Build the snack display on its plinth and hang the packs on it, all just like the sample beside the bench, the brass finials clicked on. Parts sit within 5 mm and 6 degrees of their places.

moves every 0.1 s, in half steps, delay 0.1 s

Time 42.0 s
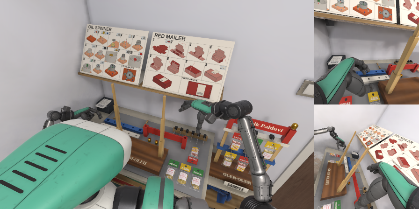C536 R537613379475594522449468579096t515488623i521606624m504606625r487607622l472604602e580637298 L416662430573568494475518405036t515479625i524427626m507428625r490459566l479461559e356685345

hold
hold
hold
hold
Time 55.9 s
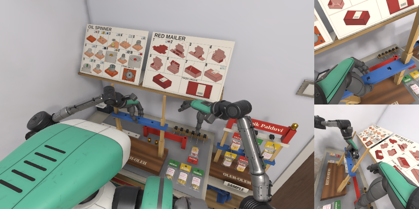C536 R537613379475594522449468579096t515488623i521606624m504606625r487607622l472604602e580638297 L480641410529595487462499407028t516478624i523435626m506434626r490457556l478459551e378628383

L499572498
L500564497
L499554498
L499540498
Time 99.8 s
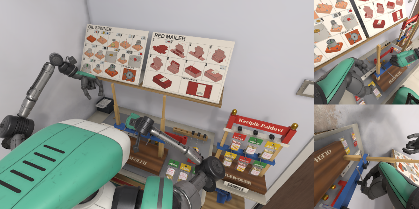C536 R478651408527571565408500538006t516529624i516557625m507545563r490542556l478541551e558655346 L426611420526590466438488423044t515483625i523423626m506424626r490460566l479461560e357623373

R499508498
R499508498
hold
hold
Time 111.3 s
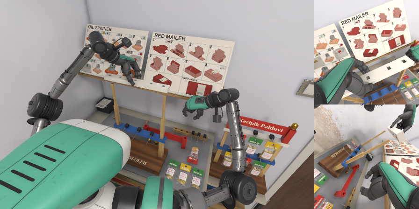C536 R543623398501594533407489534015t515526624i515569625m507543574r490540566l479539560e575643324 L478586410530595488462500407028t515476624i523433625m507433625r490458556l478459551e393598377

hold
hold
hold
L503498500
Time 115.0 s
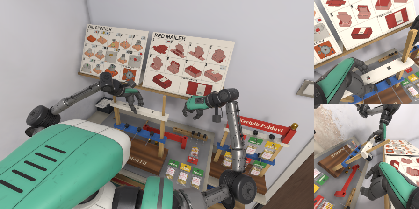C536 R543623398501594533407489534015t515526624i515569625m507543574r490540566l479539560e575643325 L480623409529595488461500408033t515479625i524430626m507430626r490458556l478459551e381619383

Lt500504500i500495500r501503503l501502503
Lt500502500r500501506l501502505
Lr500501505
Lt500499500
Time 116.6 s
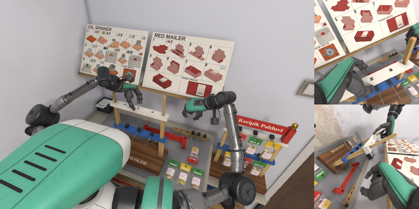C536 R545631403506592538406493533016t515525624i515569625m507543574r490540566l479539560e575646323 L477616410529595488461500408043t515482625i524424626m507424626r490460566l479461559e382616382

R526594551530498482500 L461418495506504498500
R529590552528500483500 L445418489506504498500
R530588556526502488500 L433426481507506496500
R530586559523502490500 L421442476509508495500e448490479
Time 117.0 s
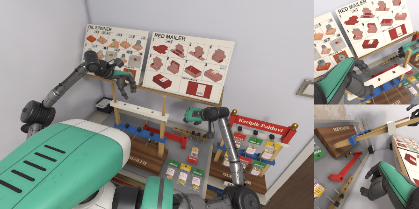C536 R551650415517582555405499531016t515525624i515569625m507543574r490540566l479539560e576652314 L469599409530595490459503409043t515482625i524424626m507424626r490460566l479461559e379609380

R530584562522504492500 L411460474509508495500e434500476
R531584566517506493500 L406478471510508496500
R532582567514506495500 L410490470510508496500
R531582566513506497500 L429496477507508496500
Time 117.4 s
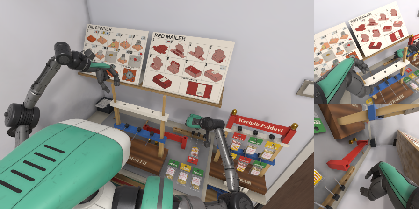C536 R558668429524571566406500533016t515525624i515569625m507543574r490540566l479539560e573661314 L451590404534594495454512412043t515482625i524424626m507424626r490460566l479461559e366610375

R528578563511506498500 L453494486506506498500
R521566548509506498500 L478496493
R512548529506504498500
R506524513
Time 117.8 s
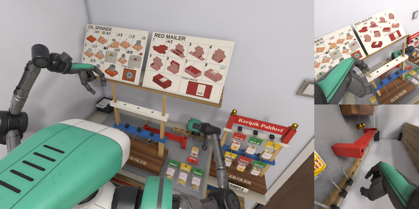C536 R565685442528565570407500537016t515525624i515569625m507543574r490540566l479539560e567669321 L439589401536593499451517414043t515482625i524424626m507424626r490460566l479461559e357614371

hold
hold
hold
hold
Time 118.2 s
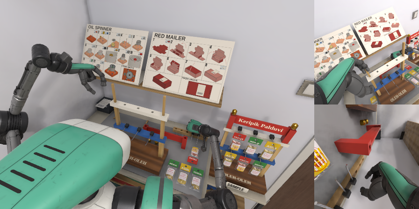C536 R565688444529564571407500538016t515525624i515569625m507543574r490540566l479539560e566670322 L439589400535594498451517414043t515482625i524424626m507424626r490460566l479461559e357614371

hold
R500512500
R503526500
R503536500500498500500
R500538500
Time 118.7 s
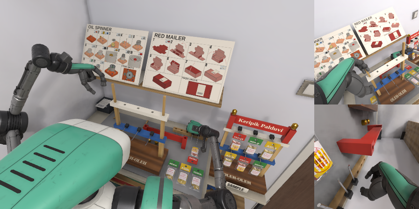C536 R566691444529564571407500538016t515525624i515569625m507543574r490540566l479539560e565671321 L439589400535594498451517414043t515482625i524424626m507424626r490460566l479461559e357614371

R500532500
R500524500
R500512500
hold
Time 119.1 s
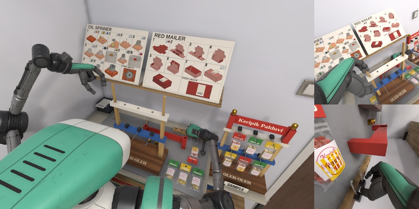C536 R566698444528564571407500537016t515525624i515569625m507543574r490540566l479539560e564674321 L439589401535594498451517414043t515482625i524424626m507424626r490460566l479461559e357614371

hold
Rt500502500i500497500
Rt500504500i500495500
Ri500495500
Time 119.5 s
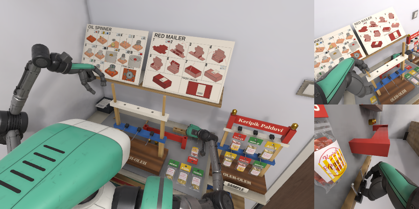C536 R566699444528564571407500537015t515526624i515568625m507543574r490540566l479539560e564674321 L439589400535594498451517414043t515482625i524424626m507424626r490460566l479461559e357614371

Rt500504500i501495500
Rt500503500i501495500
Rt500503500i501495500
Rt500499500i500495500
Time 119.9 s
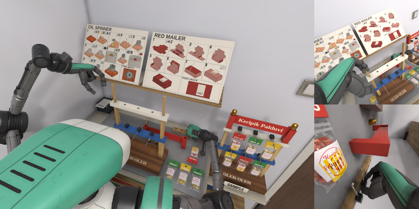C536 R566699444528564571407500537008t515530624i516562626m507543574r490540566l479539560e564674321 L439589401535594498451517414043t515482625i524424626m507424626r490460566l479461559e357614371

Rt500503499i500496498r500500499
Rt501510497i501491496m500500498r500500497l500500498
Rt502518495i503486495m500500497l501500497
Ri502486495r500500497
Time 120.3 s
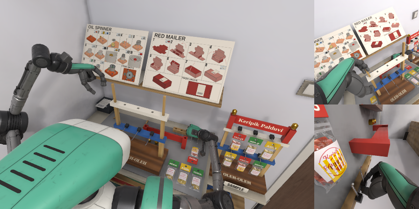C536 R566699444528564571407500537006t515530624i516559625m507544574r490540565l479539560e564674321 L439589401535594498451517414043t515482625i524424626m507424626r490460566l479461559e357614371

R502498499i502485495m500500497r500500497l501501497
Ri502484494m500500497
R502500499t501516495m500500497r500500497l500500498
R502500499m500500497r500500497l500500498
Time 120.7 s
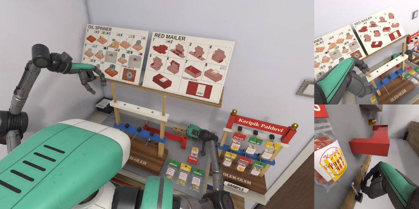C536 R566699444528564571407500537005t515531624i516559625m507544570r491540562l479540556e564674321 L439589401535594498451517414043t515482625i524424626m507424626r490460566l479461559e357614371

hold
Rm500500497r499501497l500501498
hold
Rm500500497l500501498
R502496499
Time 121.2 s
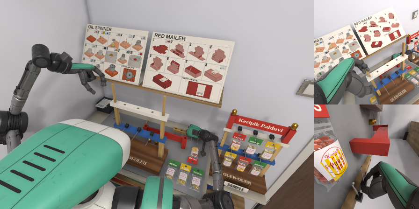C536 R566699444528564571407500537005t515531624i516559625m507544566r490541558l479541553e564674321 L439589401535594498451517414043t515482625i524424626m507424626r490460566l479461559e357614371

R502484499m500501498r500501499
R500468500
R500456500
R500450497r500502499
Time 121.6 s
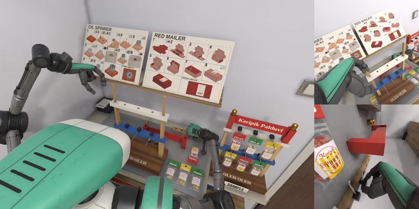C536 R566695444528564571407500537005t515532624i516559625m507545563r490541557l478541552e564673321 L439589401535594498451517414043t515482625i524424626m507424626r490460566l479461559e357614371

R494432490
R486416478497502500500
R480408465496502498500
R475408456496502498500e530458476
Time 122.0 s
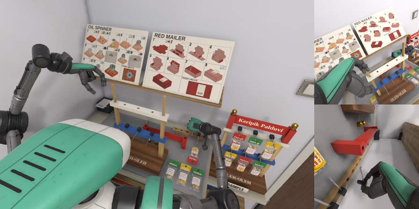C536 R565681442529565571407500537005t515532624i516559625m507545563r490543556l478541551e568668320 L439589401535594498451517414043t515482625i524424626m507424626r490460566l479461559e357614371

R469412450496502498500
R465416445494500500500
R464420441494500500500
R463422439
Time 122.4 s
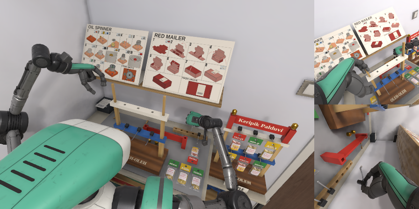C536 R559662431531566568408503539005t515532624i516559625m507545563r490543556l478541551e574659315 L439589400535594498451517414043t515482625i524424626m507424626r490460566l479461559e357614371

R459424441497500500500
R457424439496500501500
R456424438
R454426439
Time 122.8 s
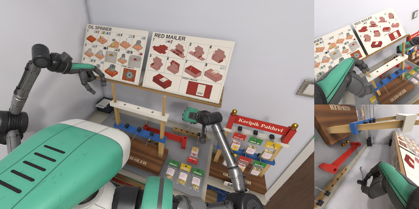C536 R550645418531568566408504539005t515532624i516559625m507545563r490543556l478541551e577651309 L439589400535594498451517414043t515482625i524424626m507424626r490460566l479461559e357614371

R454426439497498503500
R453426440
R451428441
R449428441
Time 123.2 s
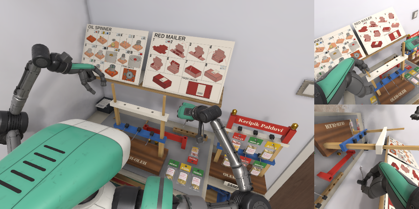C536 R540629404530569566408504538005t515532624i516559625m507545563r490543556l478541551e579644308 L439589400535594498451517414043t515482625i524424626m507424626r490460566l479461559e357614371

R447428443500498503500
R444428445
R441430448500498503500
R439430452500496503500
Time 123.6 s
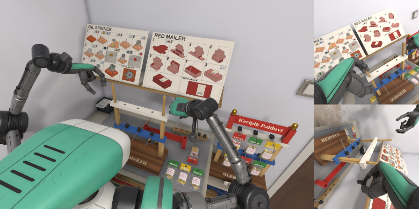C536 R528614391529569566407503538005t515532624i516559625m507545563r490543556l478541551e578639315 L439589400535594498451517414043t515482625i524424626m507424626r490460566l479461559e357614371

R435430456503496503500
R427432463504498505500
R420442482505498503500
R416460504507498502500
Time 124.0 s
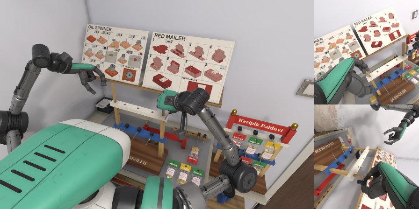C536 R514599382526569568407500536005t515532624i516559625m507545563r490543556l478541551e572630331 L439589401535594498451517414043t515482625i524424626m507424626r490460566l479461559e357614371

R428496539507500499500
R450530568507502499500
R472556578506502498500
R488566569503502497500
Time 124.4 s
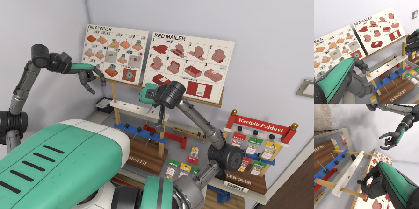C536 R498597389527566570407499536005t515532624i516559625m507545563r490543556l478541551e564625343 L439589400535594498451517414043t515482625i524424626m507424626r490460566l479461559e357614371

R497560548
R500546527502500499500
R501526510
hold
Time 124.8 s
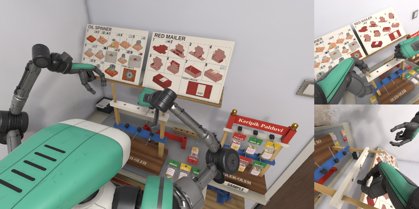C536 R497609400529565571407500537005t515532624i516559625m507545563r490543556l478541551e565633343 L439589401535594498451517414043t515482625i524424626m507424626r490460566l479461559e357614371

hold
hold
R500500500501502502500
R499502498500504503500
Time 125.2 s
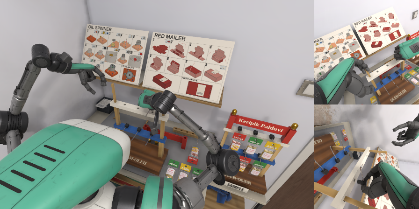C536 R497610401529564571407500537005t515532624i516559625m507545563r490543556l478541551e565633343 L439589401535594498451517414043t515482625i524424626m507424626r490460566l479461559e357614371

R499506498500502503500
R499508498
R500510500
R502510499
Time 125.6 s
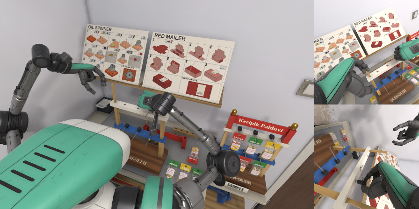C536 R496612400528565571408498539005t515532624i516559625m507545563r490543556l478541551e566634342 L439589401535594498451517414043t515482625i524424626m507424626r490460566l479461559e357614371

R502510499
R500510500
hold
hold
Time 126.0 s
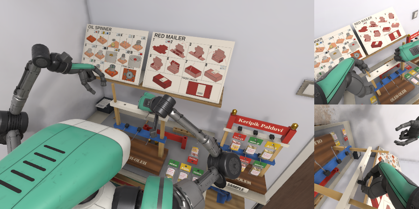C536 R497614400529565571408498539005t515532624i516559625m507545563r490543556l478541551e566636341 L439589400535594498451517414043t515482625i524424626m507424626r490460566l479461559e357614371

hold
R499506498
R499514498
R500518500
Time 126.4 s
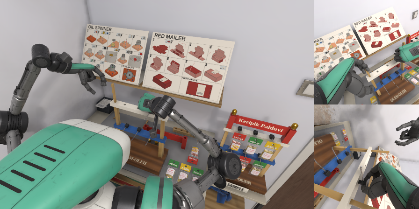C536 R496615400528565571408498539005t515532624i516559625m507545563r490543556l478541551e567636341 L439589401535594498451517414043t515482625i524424626m507424626r490460566l479461559e357614371

R502516499
hold
R499502498
R499500498499500498500
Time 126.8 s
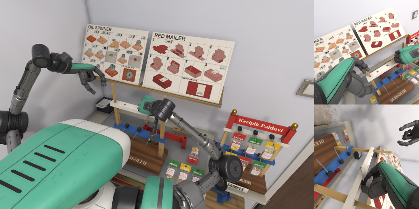C536 R497618400529565571408498539005t515532624i516559625m507545563r490543556l478541551e568638339 L439589400535594498451517414043t515482625i524424626m507424626r490460566l479461559e357614371

R500500500
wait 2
Rt501512497i502489497
Rt500503499i500497499
Rt500499500i500501500
Rt500498500
Rt500498500i500502500
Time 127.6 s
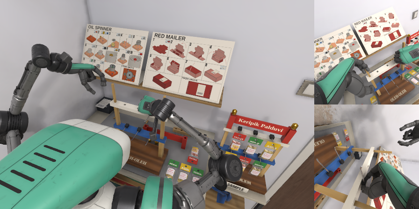C536 R496618400529565570408499539008t515530624i515561625m507545563r490543556l478541551e567637340 L439589400535594498451517414043t515482625i524424626m507424626r490460566l479461559e357614371

Rt500498500i500502500
Rt500497500i499503500
Rt500498500i499504500m500500502r500499502l500499502
Rr500498504
Rm500499507r500497505l500498505
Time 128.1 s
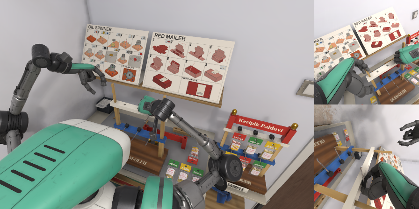C536 R497618400529565570408499539012t514527624i515564625m507545564r490543556l478541552e567637340 L439589401535594498451517414043t515482625i524424626m507424626r490460566l479461559e357614371

Ri500501500m500499504r500499506l500499503
Ri500501500m500498505
Rm499499504r500500504l501500502
hold
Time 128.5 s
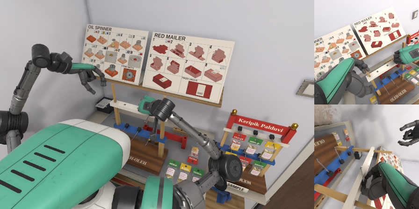C536 R497618400529565570408499539013t514527624i515567626m507543569r490541563l478539556e567637340 L439589401535594498451517414043t515482625i524424626m507424626r490460566l479461559e357614371

Rr500500502
Rm500501502r500500501l500500502
hold
R499496496t501499500i500501500
R493484483
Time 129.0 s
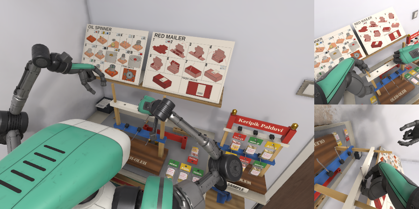C536 R497618400529565570408499539014t514527624i515567626m506543573r490540566l479539559e567637340 L439589401535594498451517414043t515482625i524424626m507424626r490460566l479461559e357614371

R488470468
R490460455
R503458449498498501500e503470495
R542464450493498504500
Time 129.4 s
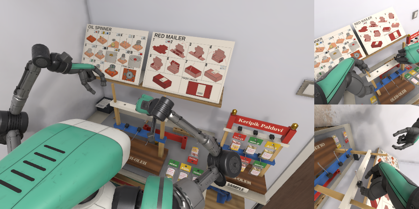C536 R495611393529565571408499538015t515526624i515568626m506543574r490540566l479539559e566634342 L439589401535594498451517414043t515482625i524424626m507424626r490460566l479461559e357614371

R580472454488498505500t500499500
R602482461485500508500
R610494470485500508500
R612506485485502508500
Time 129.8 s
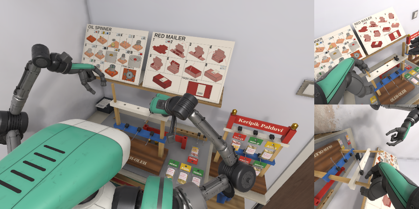C536 R511606383525571566407498537016t515525624i515568626m506543574r490540566l479539559e573633330 L439589400535594498451517414043t515482625i524424626m507424626r490460566l479461559e357614371

R609516497487504506500
R598530512490506506500
R588540524493506504500e510522435
R578552538497506503500e498546480
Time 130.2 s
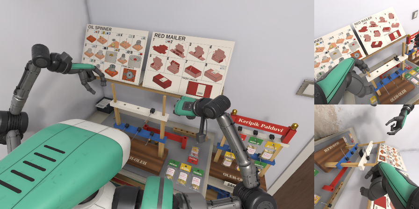C536 R534611383522578559408496540016t515525624i515568626m506543574r490540566l479539559e579637309 L439589400535594498451517414043t515482625i524424626m507424626r490460566l479461559e357614371

R572564549498508501500e491564508
R564572558502508499500
R552574563505506496500
R544576565507506496500
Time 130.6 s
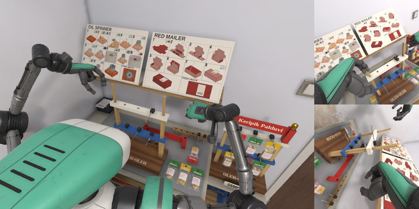C536 R549625394524578558410495544016t515525624i515568626m506543574r490540566l479539559e578649308 L439589401535594498451517414043t515482625i524424626m507424626r490460566l479461559e357614371

R535578568509506495500
R531582569510504494500
R528582568512502492500
R528584568515502492500
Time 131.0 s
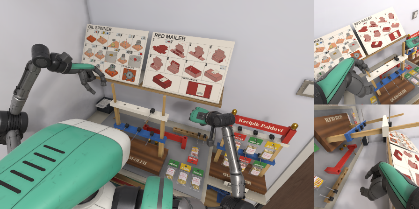C536 R557642409528573562412495547016t515525624i515568626m506543574r490540566l479539559e574660309 L439589400535594498451517414043t515482625i524424626m507424626r490460566l479461559e357614371

R525584568515500492500
R525584568515498490500
R525586568515498490500
R527588564518496490500
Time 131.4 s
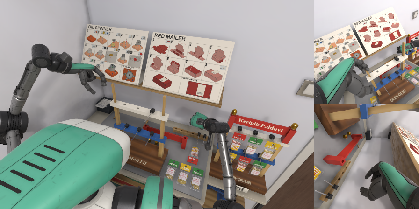C536 R564660424532565569411496546016t515525624i515568626m506543574r490540566l479539559e570669310 L439589400535594498451517414043t515482625i524424626m507424626r490460566l479461559e357614371

R529588560519494489500
R532590555518492487500
R532588549518490487500
R526574536514492488500
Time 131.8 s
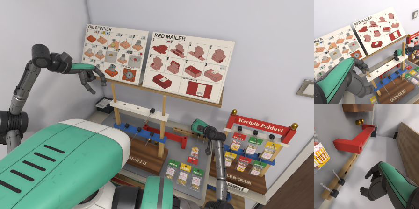C536 R571679436534553578409498541016t515525624i515568626m506543574r490540566l479539559e564677313 L439589400535594498451517414043t515482625i524424626m507424626r490460566l479461559e357614371

R517552520509496492500
R507526508505498496500
hold
hold
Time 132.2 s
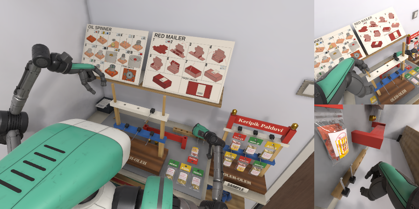C536 R575689440534547582408500538016t515525624i515568626m506543574r490540566l479539559e560681315 L439589401535594498451517414043t515482625i524424626m507424626r490460566l479461559e357614371

hold
R500500500
hold
R500506500500498500500
R502518499500496500500
